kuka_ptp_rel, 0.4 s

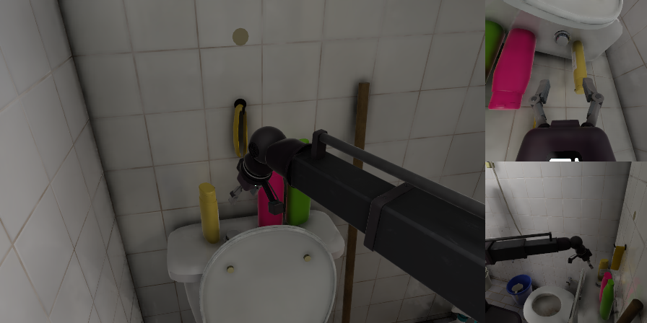R joints -24 137 141 0 -62 0, 823 353 916, 43 20 -88, -42 91 0, 50. Torso joints 588. Camera 170 452 1381, 86 -13 -49, -17 -99 -3

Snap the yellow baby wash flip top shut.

PTP_REL {A1 1.40, A2 -25.3, A3 -25.4, A4 0.07, A5 0.15, A6 -0.07}
GRIP(69.9)
